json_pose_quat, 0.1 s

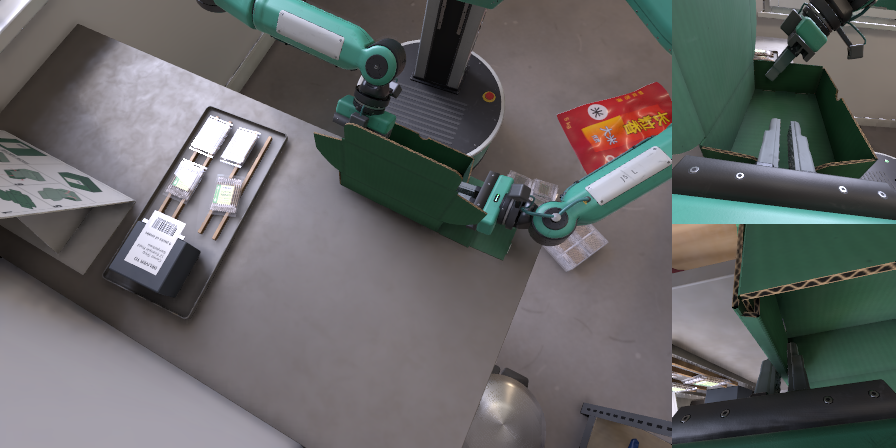R 618 -40 835, 59 -7 -80, 10 100 -2, 9. L 606 156 841, -8 -97 -21, -99 10 -9, 10. Base. Camera 967 138 1588, -26 -19 -95, -41 91 -7
{"right": {"position": [0.618, -0.040, 0.835], "rotation": [0.314, 0.042, 0.948, -0.025], "gripper": 0.009}, "left": {"position": [0.606, 0.156, 0.841], "rotation": [0.443, 0.500, -0.596, 0.445], "gripper": 0.010}, "base": [0.000, 0.000, 0.000]}

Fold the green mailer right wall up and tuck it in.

{"right": {"position": [0.619, -0.038, 0.836], "rotation": [0.313, 0.048, 0.948, -0.021], "gripper": 0.004}, "left": {"position": [0.606, 0.155, 0.836], "rotation": [0.446, 0.501, -0.594, 0.445], "gripper": 0.011}}
